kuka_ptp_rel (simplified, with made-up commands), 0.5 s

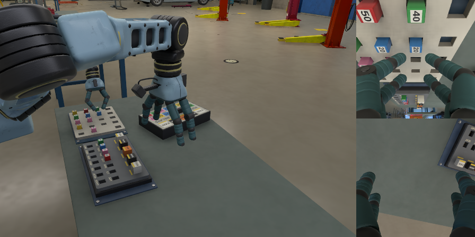R joints 26 121 -18 123 -61 84 110, 332 -396 274, 0 0 -100, 0 100 0, 112, tips 19 -66 131, 19 66 131, -19 66 131, -19 -66 131. L joints 87 55 -111 79 -58 67 -6, 487 266 47, -14 -43 -89, 95 -31 0, 26, tips 18 21 131, 19 -21 131, -19 -22 131, -19 21 131. Torso joints 711. Base. Camera -57 -840 599, 61 64 -46, 73 -68 2

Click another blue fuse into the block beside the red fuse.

R: PTP_REL {A1 0.06, A2 0.02, A3 -0.05, A4 0.03, A5 0.01, A6 -0.01, A7 -0.01}
L: PTP_REL {A1 -2.33, A2 -1.29, A3 0.07, A4 -1.95, A5 0.17, A6 -1.52, A7 -1.40}
